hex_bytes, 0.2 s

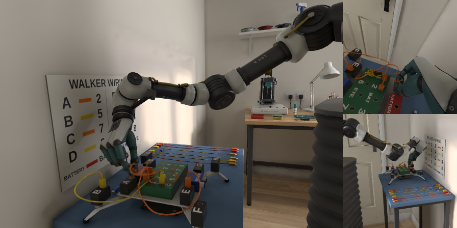R -110 220 488, 33 93 -19, -40 -4 -91, 0, tips 16 36 124, 16 56 125, 6 45 64, -10 43 57, -22 42 52. Base. Camera 324, -1 16 99, 100 4 0

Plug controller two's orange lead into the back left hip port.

7D480280D800800800FFF800800800800800800800800800800800800800800800800800800
